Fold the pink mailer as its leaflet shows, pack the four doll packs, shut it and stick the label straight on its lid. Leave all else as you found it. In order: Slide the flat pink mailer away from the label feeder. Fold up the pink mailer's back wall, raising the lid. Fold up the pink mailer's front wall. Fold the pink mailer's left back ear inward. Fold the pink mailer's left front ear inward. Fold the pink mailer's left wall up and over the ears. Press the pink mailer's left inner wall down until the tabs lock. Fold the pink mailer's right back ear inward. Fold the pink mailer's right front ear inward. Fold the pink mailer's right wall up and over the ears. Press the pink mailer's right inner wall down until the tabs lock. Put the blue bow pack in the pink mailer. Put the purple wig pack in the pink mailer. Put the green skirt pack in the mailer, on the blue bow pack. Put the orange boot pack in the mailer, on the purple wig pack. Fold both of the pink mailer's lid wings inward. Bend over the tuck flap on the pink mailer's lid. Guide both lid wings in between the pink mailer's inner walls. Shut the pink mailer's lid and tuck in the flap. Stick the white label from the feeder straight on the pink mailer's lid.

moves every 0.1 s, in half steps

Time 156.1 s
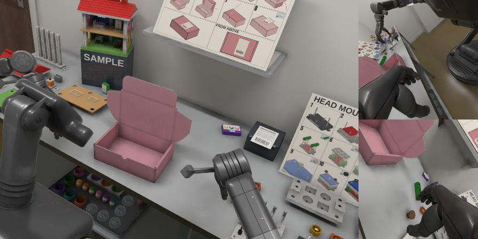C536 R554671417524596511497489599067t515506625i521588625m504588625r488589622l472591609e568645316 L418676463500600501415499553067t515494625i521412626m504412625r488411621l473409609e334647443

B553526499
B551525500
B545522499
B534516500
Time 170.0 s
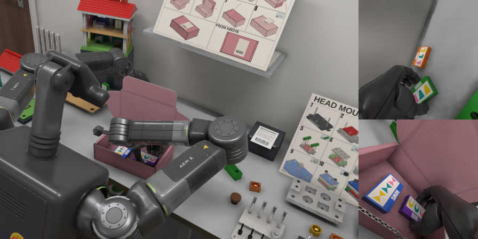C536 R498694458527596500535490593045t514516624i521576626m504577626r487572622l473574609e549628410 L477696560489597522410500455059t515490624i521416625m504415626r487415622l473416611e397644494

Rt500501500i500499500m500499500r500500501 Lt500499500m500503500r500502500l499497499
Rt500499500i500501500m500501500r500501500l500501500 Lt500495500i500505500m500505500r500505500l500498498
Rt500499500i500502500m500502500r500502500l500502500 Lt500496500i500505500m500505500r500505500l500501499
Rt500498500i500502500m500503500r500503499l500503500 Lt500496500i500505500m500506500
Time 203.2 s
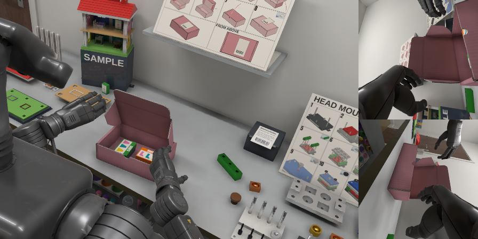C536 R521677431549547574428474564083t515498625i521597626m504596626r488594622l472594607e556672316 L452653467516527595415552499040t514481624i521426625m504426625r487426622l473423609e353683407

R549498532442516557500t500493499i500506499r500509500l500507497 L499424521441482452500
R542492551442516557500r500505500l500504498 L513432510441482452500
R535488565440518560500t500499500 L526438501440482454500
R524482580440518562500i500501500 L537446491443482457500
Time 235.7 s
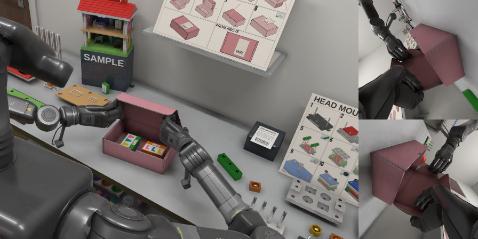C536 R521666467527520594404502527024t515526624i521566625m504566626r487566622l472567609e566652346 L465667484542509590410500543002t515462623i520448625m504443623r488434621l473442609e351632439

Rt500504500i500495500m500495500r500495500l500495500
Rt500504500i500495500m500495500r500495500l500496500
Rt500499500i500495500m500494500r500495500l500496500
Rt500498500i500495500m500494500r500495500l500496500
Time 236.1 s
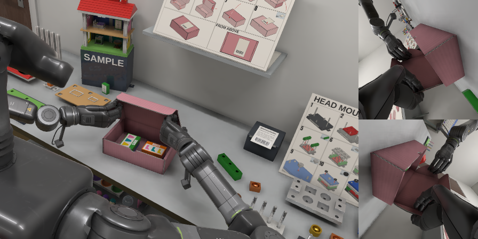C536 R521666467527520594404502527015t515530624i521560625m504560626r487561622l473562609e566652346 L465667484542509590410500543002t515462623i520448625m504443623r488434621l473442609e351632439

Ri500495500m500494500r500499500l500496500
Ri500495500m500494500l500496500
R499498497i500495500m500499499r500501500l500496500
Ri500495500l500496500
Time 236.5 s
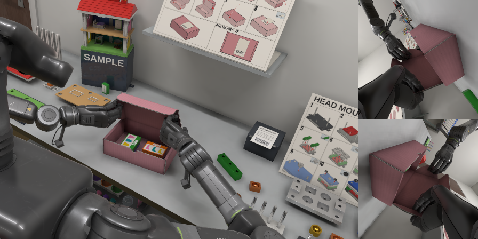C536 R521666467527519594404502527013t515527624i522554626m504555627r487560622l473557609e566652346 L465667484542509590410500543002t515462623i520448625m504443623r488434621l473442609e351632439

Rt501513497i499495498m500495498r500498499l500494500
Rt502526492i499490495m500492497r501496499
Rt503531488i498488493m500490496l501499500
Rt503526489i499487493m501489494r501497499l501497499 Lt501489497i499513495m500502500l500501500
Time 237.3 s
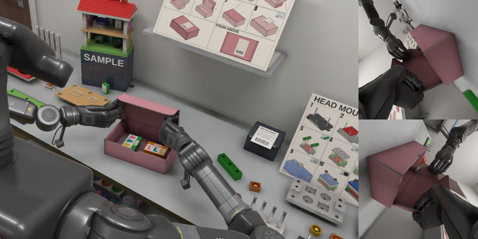C536 R520666467527520594404502527000t515537623i521549624m501553625r488554620l472552610e566652347 L465667484543509590410500543001t515462623i525450624m504442624r488435621l473443609e351632439

Lt504475488i494516492m501507497r500502500l500501500
R503496499502502501500 Lt504474489i496519491m501508497r500502500l500502499
Lr500502500
hold
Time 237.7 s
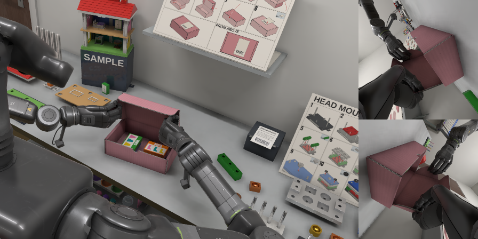C536 R520666467527519594404502527000t516537623i521549624m503552625r488554620l473551609e566653347 L465667483543509590410500543000t513461623i521448625m505443624r488438621l472443609e351632439

Lt506476488i498521489r500502500
R494500488502506501500 L500496491498494499500
R483502476503516504500 L504496478495486497500m500508496r500502500l502501500
R472502467504524506500t501525489i498485493r500499500l500498499 L507498466494480495500
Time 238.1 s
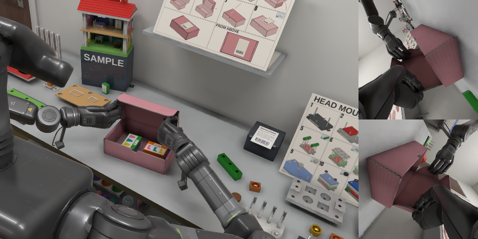C536 R519666466529519594404502529000t516537623i521549624m503552625r488554620l473551609e564658345 L465667483542510590409500542000t513461623i522449625m505444623r488439621l472444609e352631439

R469500463505528509500 L510498460492476494500t506479491i498517491m500505497r500502500
R472498467506528507500 L511500463491476496500t505484494i498514493m500503498l500501500
R474498470506526507500 L512498466491480496500i498515493m500502499l499500500
R478498476505522504500 L511498472493484497500r500501500
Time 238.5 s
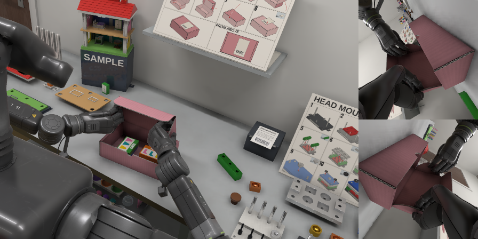C536 R514667459546518587412496547000t516537623i521549624m503550625r488553620l472550608e553675342 L467668476526514595404506526000t515461623i523449625m505446622r488442621l474444609e357632442

R483498481505516504500 L508498477495488497500t504482493r500501500l499500500e528500511
R487502485509510500500i498484492r500499500l501499500 L503502484502492496500t503479491i494516492m500502499r500502500
R488510483515504496500 L499510484512496494500t503475489i493518491m500503499l500501500
R490516484521500492500 L497520483518498491500t503474488i494519490r500502499
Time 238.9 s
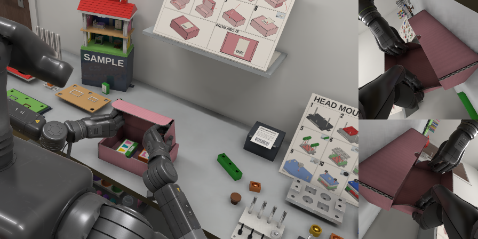C536 R512667456553514584416493554000t516537623i521549625m503550625r488553620l472550608e545683339 L467669472521513597402509520000t515461623i521449625m505446622r488443621l473444609e361634443

R488520483521498492500 L496520485520500490500t505474488i497522489m500505498r500502499
R491520487520498494500 L495520487518502491500l500501500
R491520487518498495500 L494520488517502493500t506474488
R493518488516498494500 L496518489514500493500
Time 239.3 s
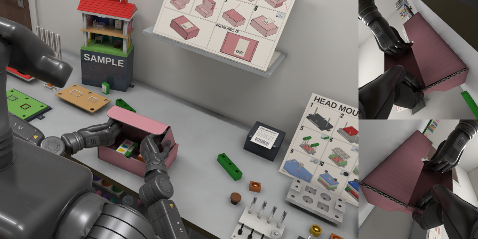C536 R511670453553500585416489552000t516537623i521549625m503550625r488552620l473550609e537690331 L466672470522500598403512522000t515461623i522449625m505447622r488444620l473445609e361642441

R494518490515498496500 L498516490514500493500
R494514493511498496500 L499512493512500494500t505476490i497520490m500503499l500501500
R495510496 Lt505479491i497519491
Lt504482493i497518492m500502500
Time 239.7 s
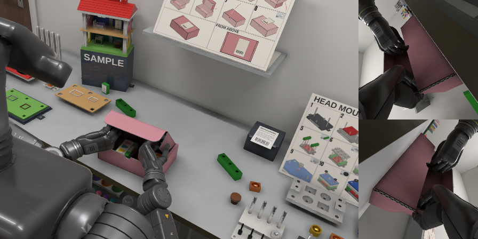C536 R510673452552492585415488551000t515537623i521549625m503550625r488552620l473550609e530694326 L466675469522491597404514523000t515461623i522449625m504447622r488445620l473445609e362646440

Rt500524489i498484491r500499500 Li497517492
Lt504482493r500500501
hold
hold
Lt503482493r500501500
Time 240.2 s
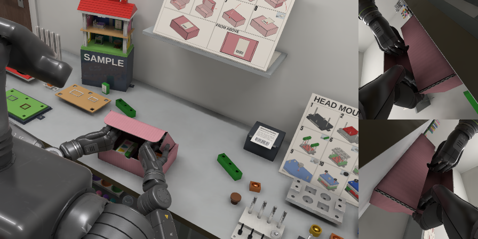C536 R510673452552492585415488551000t515537623i521549624m503550625r488552620l473550609e530694326 L466675468522491597404514523000t515462624i524450625m504447623r488444621l473446609e362646440

Lt501492498i498506498m500501500
Rt500524490m502488493r500498499l499499500 Lt500501500i500499500m500499500r500499500
Lt500501500i500499500r500498500l500499500
Lt500501500i501497500m500498500r500497500l500497500
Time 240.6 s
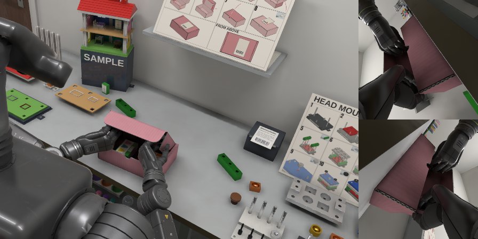C536 R510673452552492585415488551000t515537623i521549624m502550625r488551620l472550609e530694326 L466675469522492597404514523002t515465624i524449626m504446623r488444621l473446609e362646440

Lt501501499m500497500r500497500l500496500
Rm503488492l500498500 Lt501503500i501495500m500495501r500495500l500494500
Lt501508500i500486501m500490502r500492500l500493500
Lt500508500i498488500l500492500
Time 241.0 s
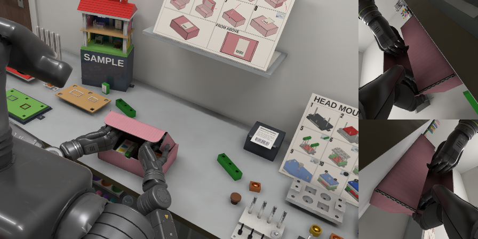C536 R510673452552492585415488551000t515536623i521549624m504549624r488551620l472549609e530694326 L466675469522492597404514523016t516470624i525440626m504439624r488437621l473438609e362646440

Rm501489494l500497499 Lr500496501l499493500
Lt500501500i497497499l499495500
Lt500498500
Ri498485492m500491494
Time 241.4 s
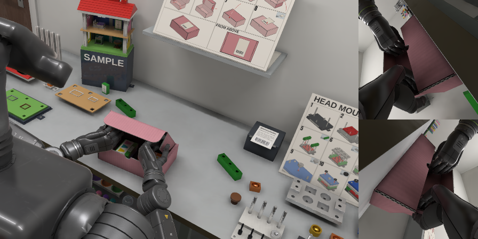C536 R510673451552492585415488551000t515536623i521548624m505549624r488551620l472549609e530694326 L466675469522492597404514523023t515473624i522435625m504435625r488434622l473432609e362646440

L496500489
L491500476m500499500
Rt501526489i497486493m497493496l501498499 L485502462e492504494
L482502454t500502500i500498500m500497500r500497500l500498500e490506493
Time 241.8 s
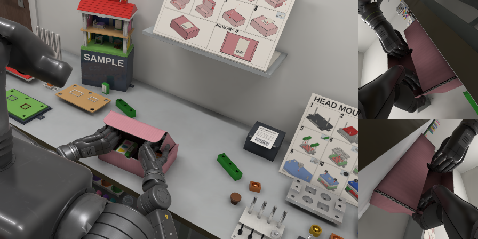C536 R510673451552492585415488551000t515536623i522548624m506549624r488551620l472549609e530694326 L464675464522492597404514523023t515472624i521434625m504434625r488434622l472432609e361647440

L470500452t500508500i500492500m500492500r500492500l500492500e480504491
Rm501491495l502497499 L457498460t500513500i500487500m500487500r500487500l500488500
L436490485t500515500i500485500m500485500r500485500l501487500
L423484512t500511500
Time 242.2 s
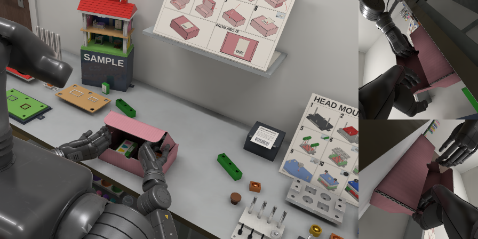C536 R510673451552492585415488551000t514536623i523548624m507549624r488551620l472549609e530694326 L455674458522492597404514523050t515485624i521420625m504420625r488420622l473419609e355647437

Rt502526489m498492496 L424468535496498498500l500495500e419448470
L434452546490494498500l499497500
L463432545473484492500
L490420540452474484500
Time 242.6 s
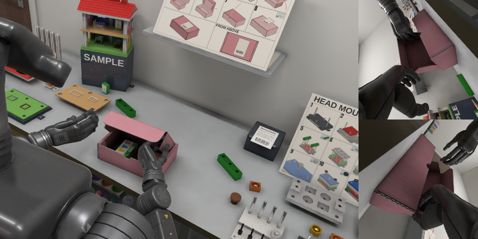C536 R510673452552493585415488551000t514536623i523548624m503549624r488550620l472548609e530694326 L444667465517499598403518517057t515489624i521417625m504417625r488417622l473415609e341637432

Rt503526489m502491495l503497499 L512412530438466477500e527450528
L524414525432464476500
L534418521431464478500
L555432511425462476500
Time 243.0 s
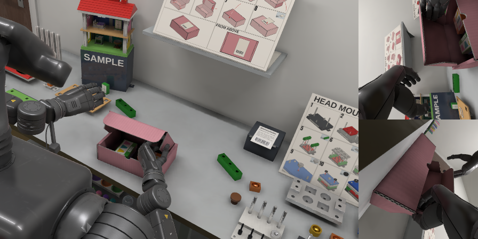C536 R510673452552492585415488551000t515536623i523548624m504549624r488550620l472548609e530694326 L447650471496544589408534479057t515490624i521417625m504417625r488417622l472415609e348627438

L575448496421458476500e623446558
L590470483419456475500e640458551
L594482474417456474500
L593492471417456474500
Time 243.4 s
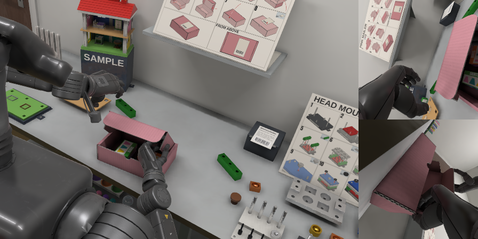C536 R510673452552492585415488551000t515536623i523548624m505549624r488550620l472548609e530694326 L464646467487585551426526438057t515490624i521417625m504417625r488417622l472415609e373619448

L591496472418456472500
L590498474418458472500
Rm500492495l504497498 L586502477420458473500e589516500
L584512478420458473500
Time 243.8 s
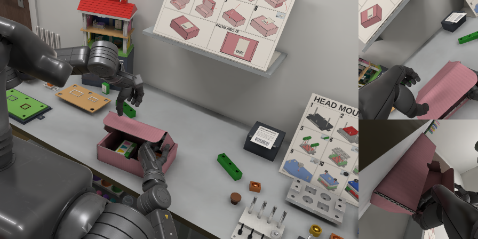C536 R510673452552492585415488551000t515536623i523548624m504549624r488550620l473548609e530694326 L480647461496600503448500415057t515490624i521417625m504417625r488417622l472415609e393621449

L578524480425458476500
L557536487449472482500
Rt504526489m503491495l502498499 L532536493
L512526499
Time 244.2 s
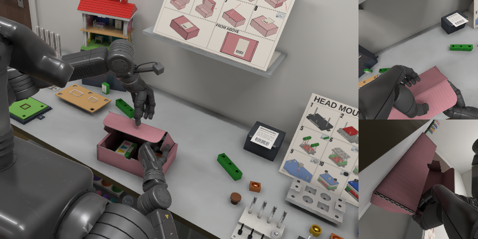C536 R510673452552493585415488551000t515536623i523547624m506549624r488550620l473548609e530694326 L493653457510594467463473411057t515489624i521417625m504417625r488417622l472415609e403627448

R498498499502500501500
Ri497486492m497494497 L498500499
hold
hold
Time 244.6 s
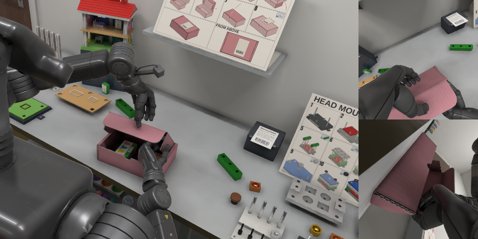C536 R510673452552492585415488551000t515536623i520548624m504549624r488550620l473548609e529694326 L493654457511594468463474411057t515489624i521417625m504417625r488417622l472415609e403628448

Rt504526489i499487493m500492496
Lt500499500i500501500m500501500r500501500l500501500
L498506495495496502500
L499512493492492503500t500498500m500502500l500501500
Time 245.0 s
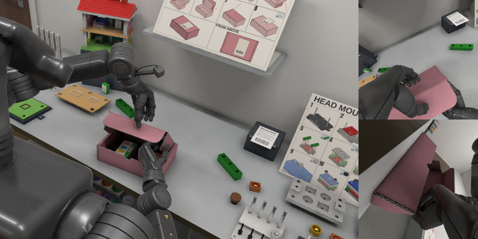C536 R510673452552492585415488551000t515536623i520548624m505549624r488550620l473548609e529694326 L493655456510594466465472411056t515489624i521418625m504418625r488417622l472416609e404628448

L500514491491494505500t500495500i500502500m500501500r500501500
Rt503520493i499490496m500494497l501498499 L499508493492498503500t500499500i500501500
Rt501507498i500497499m500498499l500499500
Rt500499500i501500500m500501500r500501500l500501500
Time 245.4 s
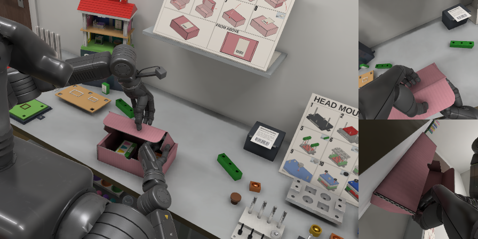C536 R510673452552492585415488551000t514535624i520548624m505549625r488550620l472549609e529694326 L493657455509592462467467412053t515487624i521419625m504418625r488418622l473416609e405629448

Rt500499500i501501500r500502500
Rt500499500i500502500m500502500r500503500l500502500
Rt501499499i500503500m500503500r500503500l500503500
Rt501496499i500509500m500508500r500507501l499507501
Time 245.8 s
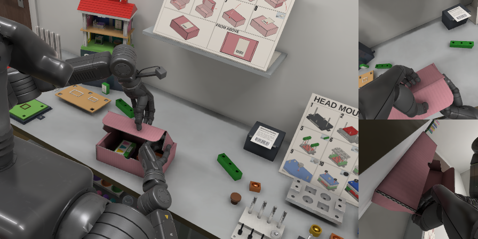C536 R510673452552492585415488551005t514531624i520551624m505552625r488554620l472551609e529694326 L493656455509592462467467412053t515487624i521419625m504418625r488418622l473416609e405629448

Rt501490500i500515501m500513500r500513501l501518500
Rt501490500i500514501m499514500r500511501
Rt500495501i500510501m499510501r500509501
Rt500501501l500505500
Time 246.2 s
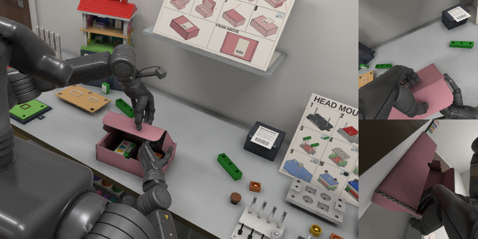C536 R510673452552492585415488551029t515522624i520566625m505566625r488566621l473568609e529694326 L493656455509592462467467412054t515487624i521419625m504418625r488418622l473416609e405629448

Rt500504501
R500498496
R500500487t500502500 Lm499501501
R499502473
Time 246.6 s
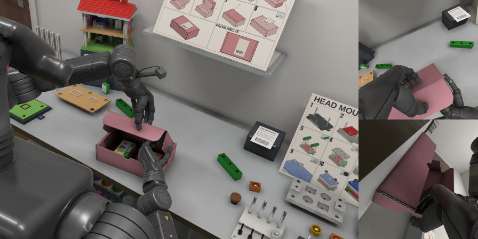C536 R510673450552492585415487551026t515526625i520567625m504567625r488567621l472570609e529694325 L493656455510592462467467412054t515487624i521419625m504418625r488418622l473416609e405629448

R489502453
R480502440t500498500i501503500m500502500r500503500l500502500
R480502440t500492500i501508500m500508500r500508500l500508500 Lm500501500
R494500446t500487500i500514500m500513500r500513500l501511500
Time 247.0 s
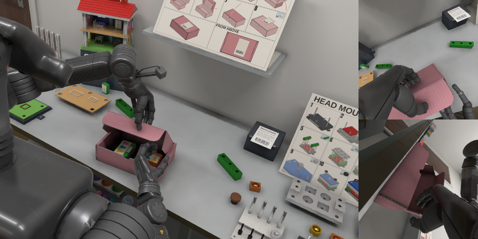C536 R508674440552492585415488551034t515522625i521571625m504572625r488572621l472574610e526695315 L493656455510592462467467412054t515487624i521419625m504419626r488418622l473416609e405629448

R518496453t500483500i500517500m500517500r500514501l500517500
R537492455496500503500t500482500i500518500m500518500r500516501l501514499 L498500499
R552484465482506518500t500481500i500518500m500518500r500518500l500513497
R559478477465512536500t500482499i500515501m500518500r500519499l501511495
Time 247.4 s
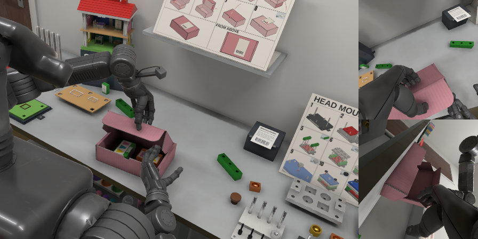C536 R514673433553498585416486552073t515503625i521591625m504591626r488590622l473590609e532690306 L493656455510592462467467412053t515487624i521419625m504419626r488418622l473416609e405629448

R562472490451516552500t500487499r500514499 Lm500500499
R565474498443516559500i500505500
R562476514440518560500i500503499l499506497
R559478530440518562500l498506497
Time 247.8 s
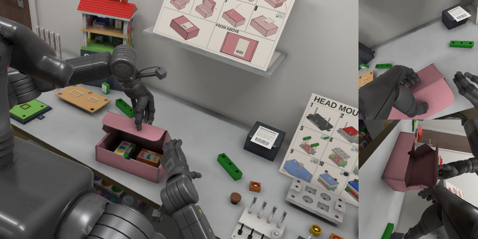C536 R528670433552552568431479569096t515490624i521602626m504603626r487604621l474596606e555674317 L493657455509592462467467412053t515487624i521419625m504419625r488418622l473416609e405630448

R548480547440518562500l498506497
R538482560439518564500l498506497
R523488568440516565500i500503499 Lm500500501
R514492573441516563500
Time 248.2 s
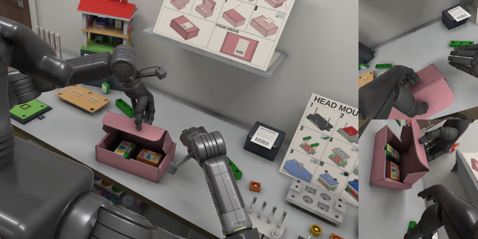C536 R535670443527590533449485584096t515490624i521600626m504603626r488604621l472600605e561664340 L493657455509592462467467412054t515487624i521419625m504419625r488418622l473416609e405630448

R505500573441516563500
R498506574442518561500l500502499
R492514569443518559500
R489516566447516557500
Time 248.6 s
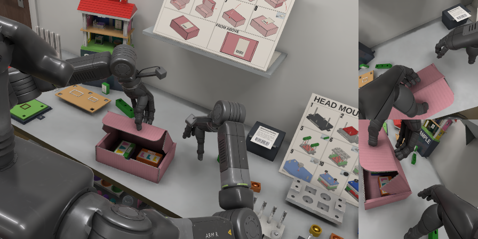C536 R533672456489599493461502592096t515490624i521600626m504603626r487604621l472602604e554658365 L493657455509592462467467412054t515487624i521419625m504419626r488418622l473416609e405629448

R482522560453514548500
R474528554464512538500
R461534539479508521500
R452534522492504507500
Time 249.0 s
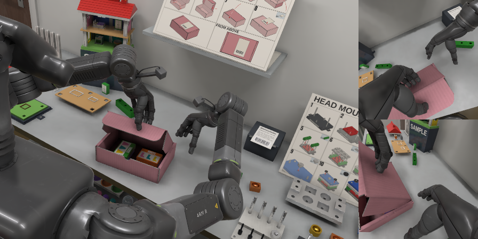C536 R527677465466590474465514593096t515490624i521600626m504603626r487604621l472602604e544652381 L493657455509592462467467412054t515487624i521419625m504419626r488418622l473416609e405629448

R454530509 Lm501500499
R463524503
R478514500
hold
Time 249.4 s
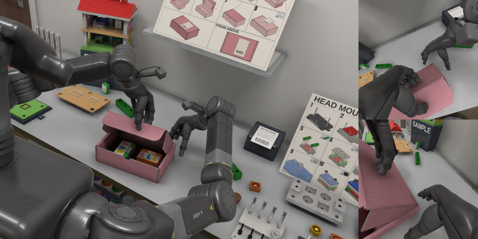C536 R521682466467591474466514593096t515490624i521600626m504603626r487604621l472602604e541655382 L493657455509592462467467412054t515487624i521419625m505419625r488418622l473416609e404629448

Lm499500500
Lm499500501
hold
hold
hold
R496496498
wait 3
R479506497500496500500
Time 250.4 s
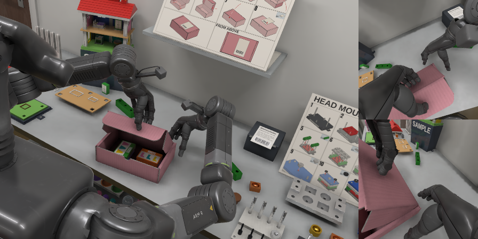C536 R520682465467591474466514593096t515490624i521600626m504603626r487604621l472602604e541656382 L493656455509592462467467412054t515488624i521419625m504419625r488418622l473416609e404629448

R461514493500494500500 L496498498500498500500
R461516488 L494496499501496498500
R480508486500498500500 L492496498505494498500t500499500i500501500m500501500r500503500l500503500
L490504493519494493500r500501500l500501500
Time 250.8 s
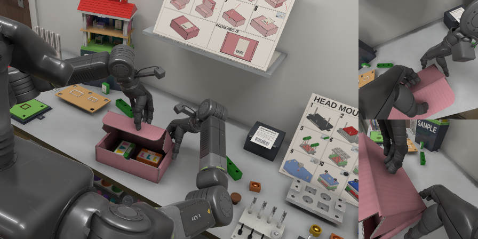C536 R515685464467591473463514592096t515490624i521601626m504603626r487604621l472602604e540659381 L492656455511593465469470410053t515487624i521419625m504419626r488419622l473418609e404630448

Ri500503499 L492512485534496489500t500498500i500502500m500503500r500502500l500502500
Ri500503499 L492518480542498487500t500492499i500504500m500502499
L492520479544500486500r500505500l500505500e471514501
L493522483543500485500t500493500i500504500m500502500r500506500l500506500
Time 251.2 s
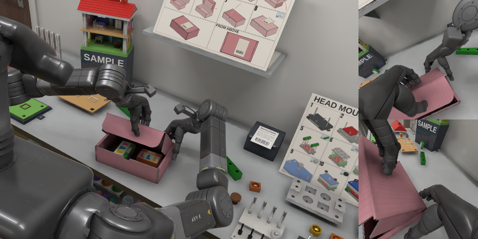C536 R515685463467590473463514592096t515490624i521602626m504603626r487604621l472602604e540659380 L491660453520598492469498405046t515483624i521423625m504421625r488421622l473421609e399632448

L494522484545500484500t500494500m500503500r500504500l500506500
R498500499i500501500 L495522487545500484500i500503500r500502499
L495524487545500484500t500494500i500503500m500503500r500502499l500503500
L496526489544500486500m500503500
